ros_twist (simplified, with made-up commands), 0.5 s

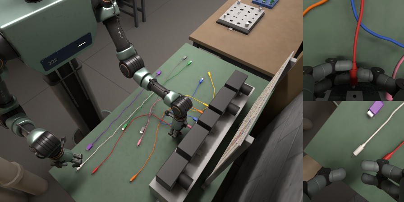R 330 -280 88, 0 0 -100, 64 76 0, 21, tips 0 -20 130, 12 18 130, -12 19 131. L 578 190 28, 4 -2 -100, -1 100 -2, 5, tips 0 12 128, 12 -9 130, -12 -11 130. Base. Camera 786 -222 954, -39 42 -82, 74 67 -2

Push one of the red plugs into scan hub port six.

right_twist: {linear: {x: 0.000, y: 0.000, z: 0.000}, angular: {x: 0.00, y: 0.00, z: 0.00}}
right_gripper: {position: 0.021}
right_thumb: {thumb_x: 0.000, thumb_y: 0.000, thumb_z: 0.000}
right_index: {index_x: 0.000, index_y: 0.000, index_z: 0.000}
right_middle: {middle_x: 0.000, middle_y: 0.000, middle_z: 0.000}
left_twist: {linear: {x: 0.030, y: 0.005, z: 0.004}, angular: {x: -0.02, y: 0.02, z: 0.00}}
left_gripper: {position: 0.000}
left_thumb: {thumb_x: 0.000, thumb_y: 0.000, thumb_z: 0.000}
left_index: {index_x: 0.000, index_y: 0.000, index_z: 0.000}
left_middle: {middle_x: 0.000, middle_y: 0.000, middle_z: 0.000}
cmd_vel: {linear: {x: 0.000, y: 0.000}, angular: {z: 0.000}}
